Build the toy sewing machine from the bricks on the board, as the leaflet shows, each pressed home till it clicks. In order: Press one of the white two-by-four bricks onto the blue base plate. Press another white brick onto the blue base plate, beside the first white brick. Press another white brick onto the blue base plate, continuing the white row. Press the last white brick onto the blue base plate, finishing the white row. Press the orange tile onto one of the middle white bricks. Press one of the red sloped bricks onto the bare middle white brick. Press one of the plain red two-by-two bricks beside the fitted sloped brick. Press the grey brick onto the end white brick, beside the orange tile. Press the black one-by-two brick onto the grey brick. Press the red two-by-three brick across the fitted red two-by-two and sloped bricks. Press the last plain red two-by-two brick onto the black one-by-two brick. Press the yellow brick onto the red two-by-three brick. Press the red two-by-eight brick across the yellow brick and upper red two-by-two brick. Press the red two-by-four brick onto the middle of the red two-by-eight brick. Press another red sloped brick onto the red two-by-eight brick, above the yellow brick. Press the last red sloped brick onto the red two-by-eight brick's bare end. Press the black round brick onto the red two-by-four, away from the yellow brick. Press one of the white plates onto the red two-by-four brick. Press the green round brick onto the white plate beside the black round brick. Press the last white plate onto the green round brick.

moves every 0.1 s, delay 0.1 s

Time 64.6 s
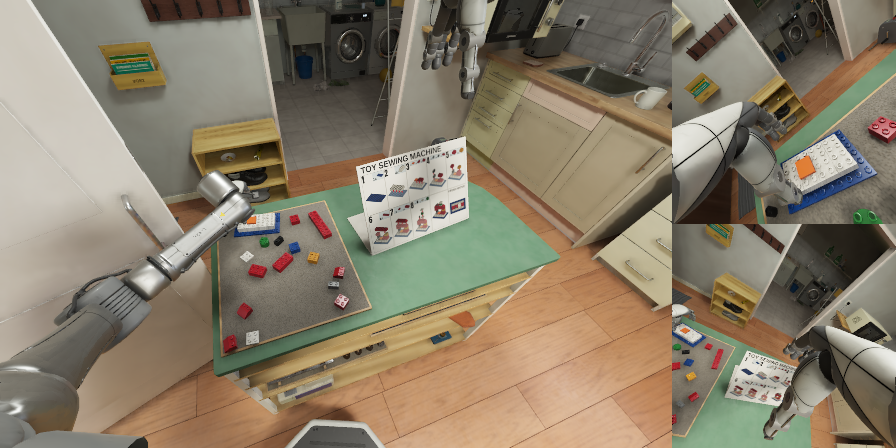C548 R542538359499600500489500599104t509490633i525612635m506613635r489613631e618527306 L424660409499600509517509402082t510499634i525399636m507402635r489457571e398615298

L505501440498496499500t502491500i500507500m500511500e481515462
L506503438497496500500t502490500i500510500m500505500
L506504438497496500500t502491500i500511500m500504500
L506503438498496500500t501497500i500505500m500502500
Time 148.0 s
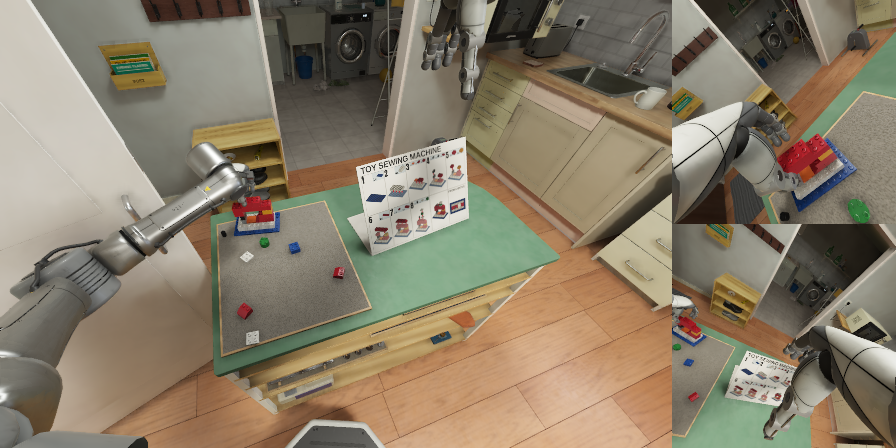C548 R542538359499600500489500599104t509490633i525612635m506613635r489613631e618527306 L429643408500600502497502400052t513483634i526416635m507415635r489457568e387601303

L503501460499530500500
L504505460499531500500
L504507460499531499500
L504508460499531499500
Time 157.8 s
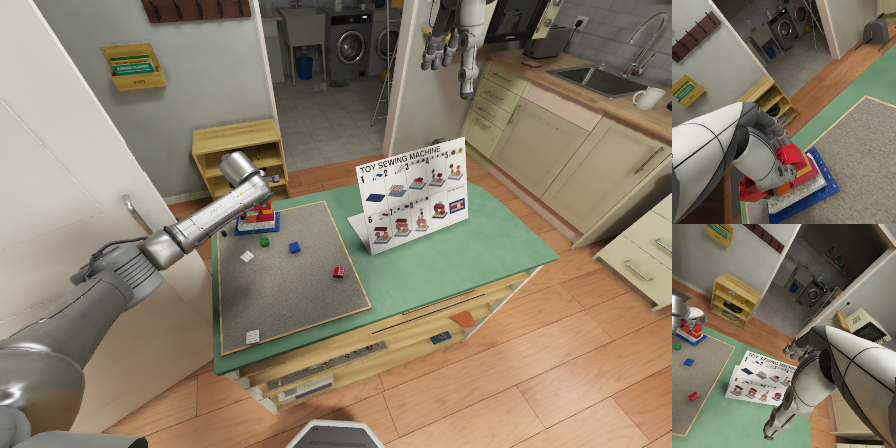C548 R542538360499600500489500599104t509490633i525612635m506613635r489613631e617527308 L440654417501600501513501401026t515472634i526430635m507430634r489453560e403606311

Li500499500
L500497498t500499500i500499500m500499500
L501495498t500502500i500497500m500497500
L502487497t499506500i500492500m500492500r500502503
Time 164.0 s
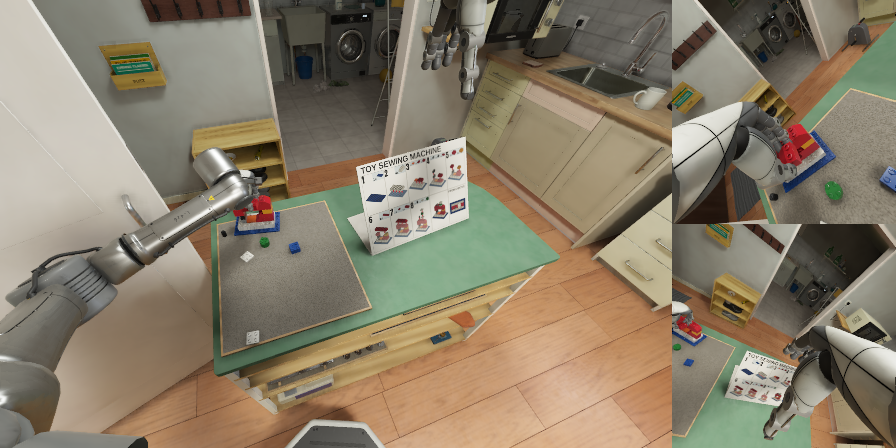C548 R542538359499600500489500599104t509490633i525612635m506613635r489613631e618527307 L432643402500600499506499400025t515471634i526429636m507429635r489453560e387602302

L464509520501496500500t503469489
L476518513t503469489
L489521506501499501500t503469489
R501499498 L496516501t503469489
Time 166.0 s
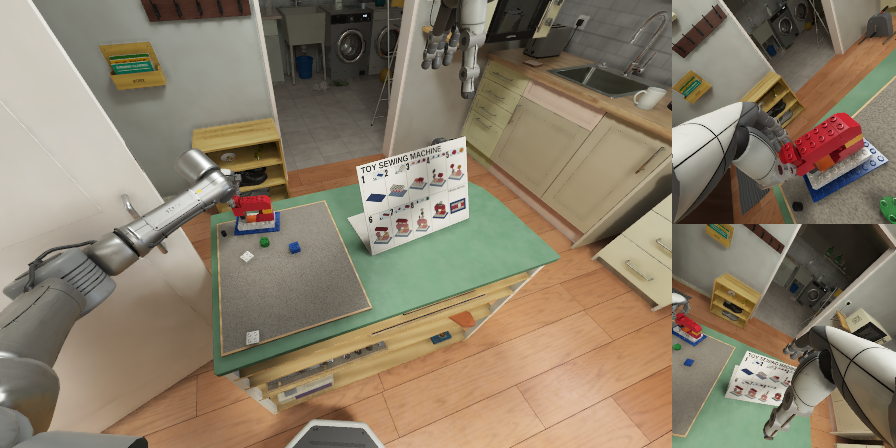C548 R542538359499600500489500599104t509490633i525612635m506613635r489613631e618527307 L416651412500600500512500401025t515471634i526429636m507429635r489453560e387600303

Lt503469489
Lt503469489
L501500500500499499500t503469489
L502502500500498498500t503469489
L502503500501498498500t503469489
L501502499t503469489
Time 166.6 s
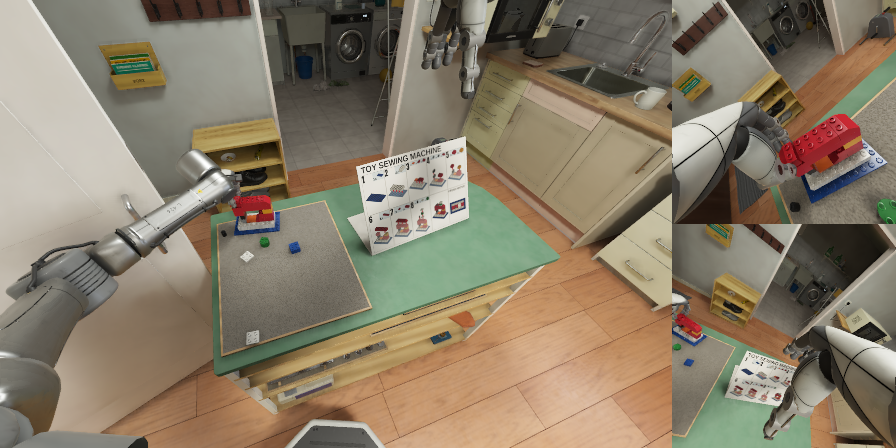C548 R542538359499600500489500599104t509490633i525612635m506613635r489613631e618527307 L417652413501600500513499401025t515471634i526429636m507429635r489453560e388601303

L501501499t503469489
L501500500t503469489
Lt503469489
L499500499t503469489
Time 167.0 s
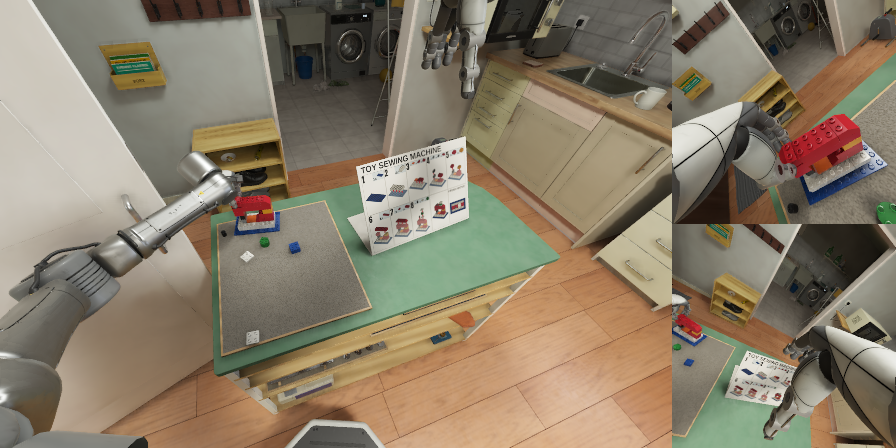C548 R542538359499600500489500599104t509490633i525612635m506613635r489613631e618527307 L417653413502600500514500401025t515471634i526429636m507429635r489453560e388602303

Lt503469489
L500500499t503469489
L501502499t503469489
L501506498t503469489i498517495m498515494
L500509498t503469489
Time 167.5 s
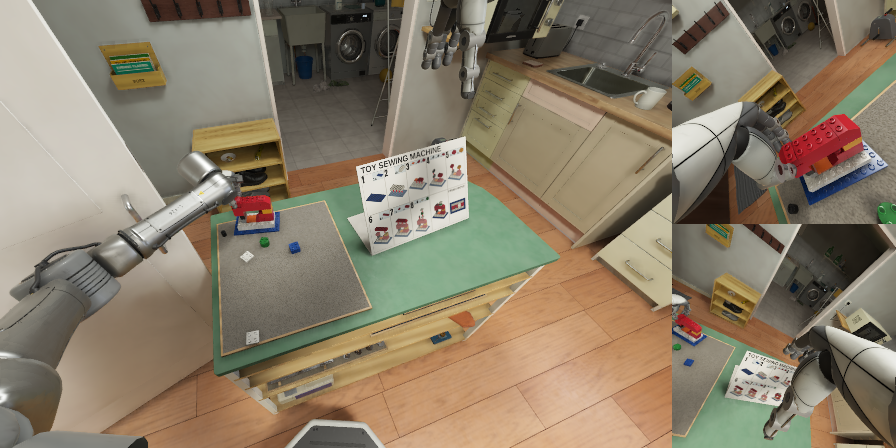C548 R542538359499600500489500599104t509490633i525612635m506613635r489613631e618527307 L417653413502600501514500401025t515471634i526429636m507429635r489453560e389602303

L500511498t503469489
L500511498t503469489
L500514498t503469488
L500515498499500499500t503469489i497518494m500515494
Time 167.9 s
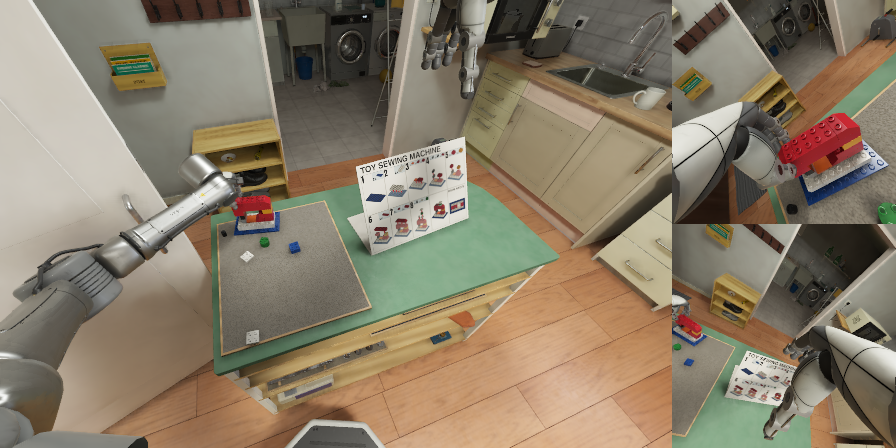C548 R542538359499600500489500599104t509490633i525612635m506613635r489613631e617527308 L416654414502600501514501401025t515471634i526429636m506429635r489453560e389603304

Lt503469489
Lt503469489
Lt503468489
Lt503468489
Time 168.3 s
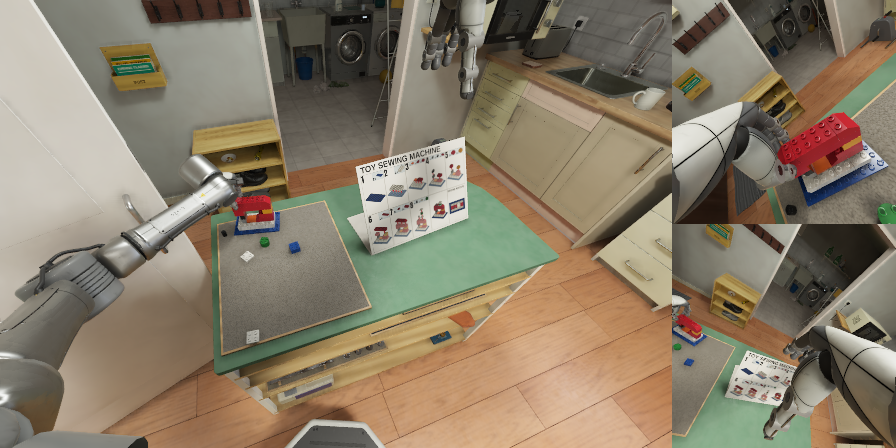C548 R542538360499600500489500599104t509490633i525612635m506613635r489613631e617527308 L416654415503600501514501401025t515471634i525430635m506430634r489453560e389603305

L500509497t501483496i499509498m500507498
L500502498t500499500i500500501m500501500
L500498499500500500500t500501500i500499500m500499500
hold
L500498498t500500499i500499499
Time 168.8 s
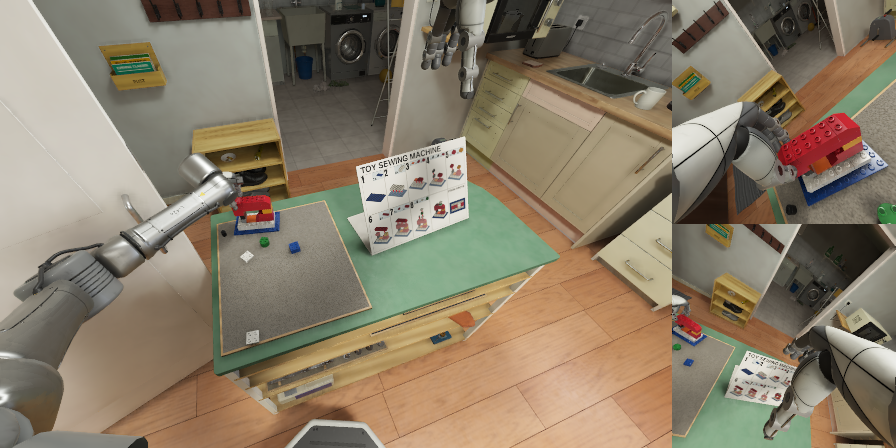C548 R542538360499600500489500599104t509490633i525612635m506613635r489613631e618527307 L417654414502600501514500401029t515474634i526429636m506429634r489453560e389603303

L501497498i500499500m500499500
L501491498t499504500i500495500m500495500
L501483499t499506500i500492500m500491500r500502505
L498475497500497500500t499505501i500494500m500492501
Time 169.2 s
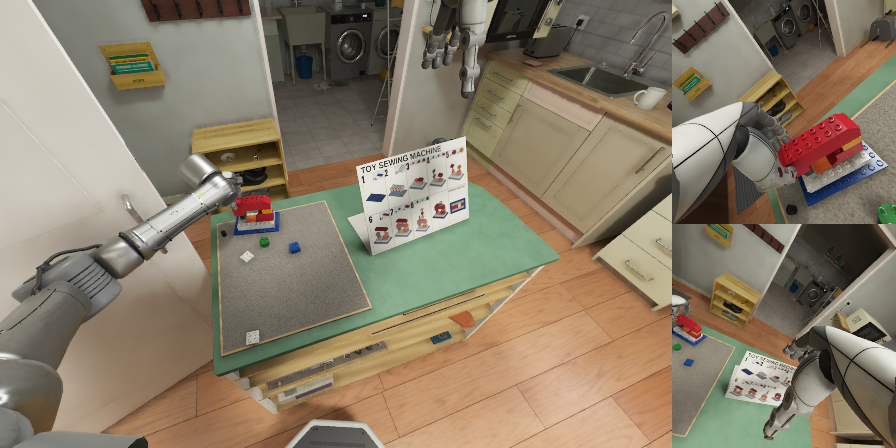C548 R542538359499600500489500599104t509490633i525612635m506613635r489613631e618527307 L417653413503600501514501401032t514475634i526427636m507426634r489453560e389602303

L495471494500492500500t500502500m500497501r500501506
L491477490499485500500t500499500r500501506e497494501
L486492487499479501500r500501505
L483510484499474501500r500502504
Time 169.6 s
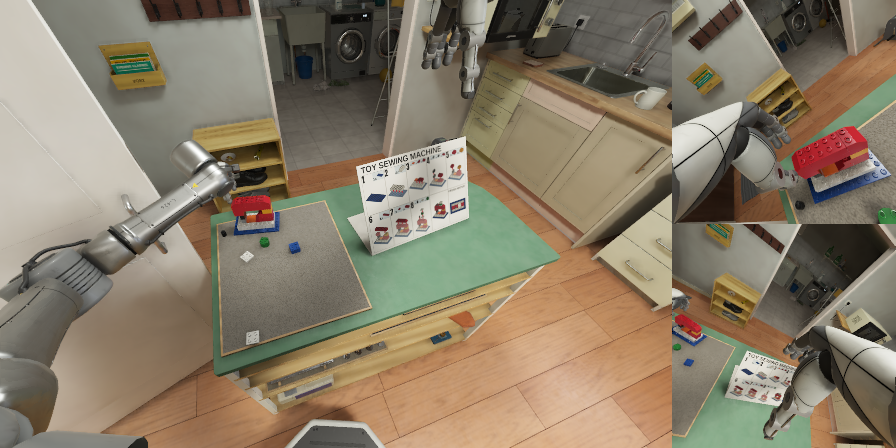C548 R542538359499600500489500599104t509490633i525612635m506613635r489613631e618527307 L415643411503600501525501403042t514479634i526421636m507420635r489455567e386600303

L481525482499471501500r500501502
L482535482499471501500
L482542483498472501500
L485544486499477501500
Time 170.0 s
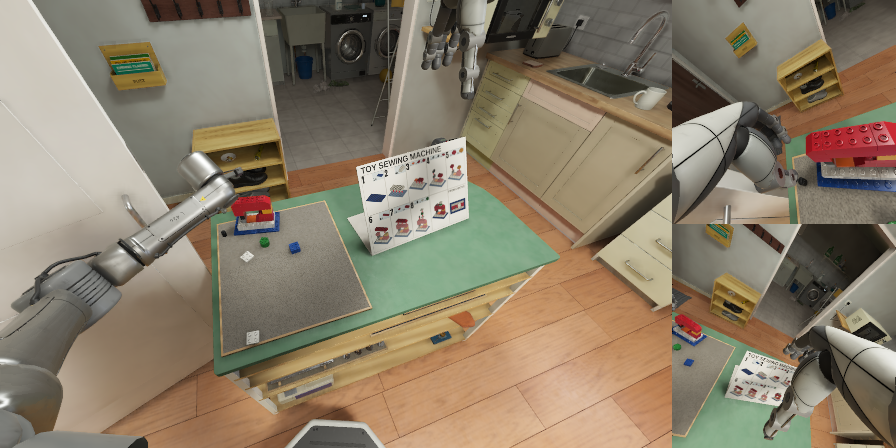C548 R542538359499600500489500599104t509490633i525612635m506613635r489613631e618527307 L407652405501600501560500420041t514478634i526421636m507420635r489457571e389607300

L490541489499484501500e518514501
L495533493499490501500e514508502
L498523496500495501500
L499514498
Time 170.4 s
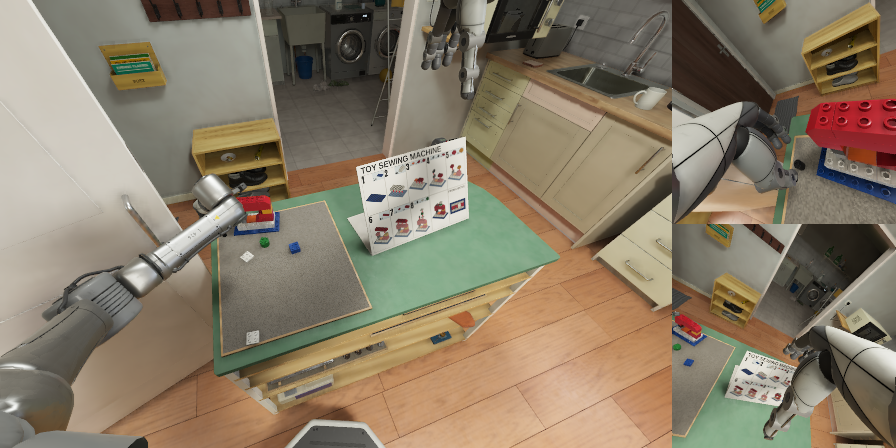C548 R542538359499600500489500599104t509490633i525612635m506613635r489613631e618527307 L402668401501600499578499438041t514478634i526421636m507420635r489457571e395613299

hold
hold
hold
hold
hold
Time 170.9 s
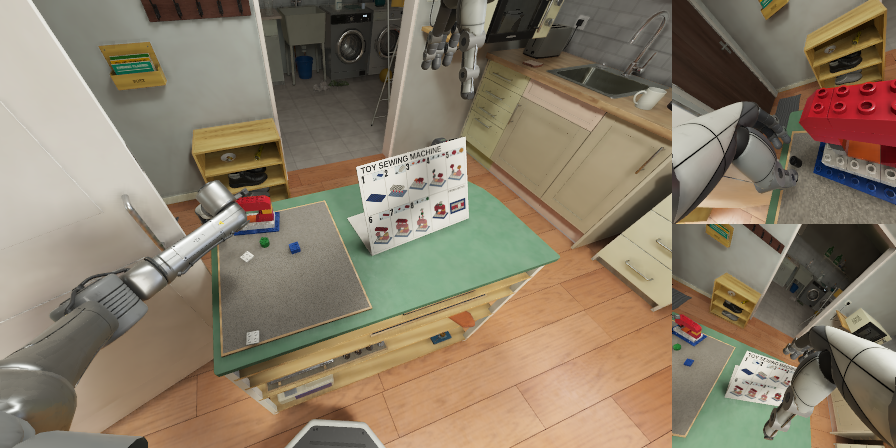C548 R542538359499600500489500599104t509490633i525612635m506613635r489613631e618527307 L402672401500600500579500439041t514478634i526421636m507420635r489457571e397614299

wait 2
L500504498t500497500i500504500m500503500
L500509498t501496500i500506500m500505500
L500512498t501496500i500506500m500505500
L500510499t501496500i500506500m500505500
L500507499i500506500m500505500
